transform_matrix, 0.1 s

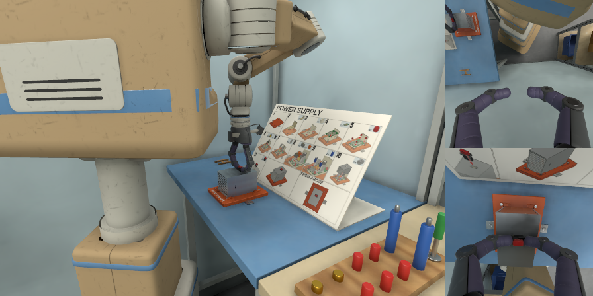R 244 -255 76, 0 0 -100, -83 -56 0, 16, tips 0 -18 130, 0 15 130. L 264 138 427, 0 0 -100, -51 86 0, 25, tips 0 21 130, 0 -20 130. Base. Camera -458 -281 350, 96 11 -27, 11 -99 -3
right matrix: 0.557 -0.830 -0.005 0.244 -0.830 -0.557 -0.001 -0.255 -0.001 0.005 -1.000 0.076; gripper: 0.016; thumb: 0.000 -0.018 0.130; index: 0.000 0.015 0.130
left matrix: -0.861 -0.508 -0.002 0.264 -0.508 0.861 0.003 0.138 0.000 0.004 -1.000 0.427; gripper: 0.025; thumb: 0.000 0.021 0.130; index: 0.000 -0.020 0.130
base: 0.000 0.000 0.000

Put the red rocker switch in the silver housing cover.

right matrix: 0.557 -0.830 -0.004 0.244 -0.830 -0.557 -0.002 -0.255 -0.001 0.005 -1.000 0.077; gripper: 0.001; thumb: 0.000 -0.017 0.129; index: 0.000 0.013 0.129
left matrix: -0.861 -0.508 -0.002 0.264 -0.508 0.861 0.004 0.138 -0.001 0.004 -1.000 0.427; gripper: 0.024; thumb: 0.000 0.022 0.130; index: 0.000 -0.021 0.131
